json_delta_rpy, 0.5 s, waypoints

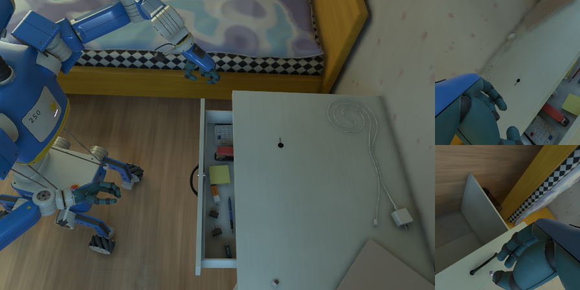R 415 -162 52, 100 -1 0, 1 94 -34, 14, tips 15 32 124, 23 61 125, 6 61 125. L 633 167 367, 0 0 -100, -100 0 0, 18, tips 17 -24 106, 17 -70 107, 6 -43 74. Base. Camera 813 -570 1231, -7 52 -85, 97 24 6

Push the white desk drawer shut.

{"right": {"position": {"x": 0.4, "y": -0.6, "z": -0.4}, "thumb": {"thumb_x": 0.0, "thumb_y": -0.1, "thumb_z": 0.0}, "index": {"index_x": 0.0, "index_y": 0.2, "index_z": 0.1}, "middle": {"middle_x": 0.0, "middle_y": 0.2, "middle_z": 0.1}}, "left": {"position": {"x": 0.7, "y": -1.0, "z": -0.3}, "rotation": {"roll": 0.0, "pitch": 0.1, "yaw": 0.0}, "grip": 0.18, "thumb": {"thumb_x": 0.5, "thumb_y": 0.3, "thumb_z": 0.1}, "index": {"index_x": -0.1, "index_y": -0.2, "index_z": 0.1}, "middle": {"middle_x": 0.0, "middle_y": -0.2, "middle_z": -0.7}}, "base": {"forward": 126.6, "left": -69.4, "turn_left": 8.5}}
